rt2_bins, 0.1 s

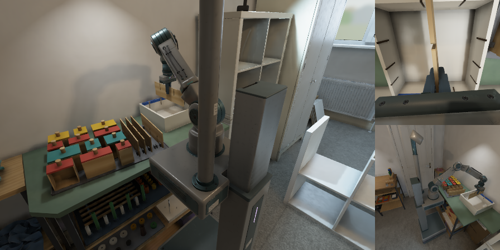R 628 -242 205, 4 -1 -100, -3 100 -1, 5. Base. Camera -382 501 617, 65 -59 -48, -68 -74 -2

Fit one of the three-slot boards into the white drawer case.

0 131 120 125 128 128 126 254 128 128 128
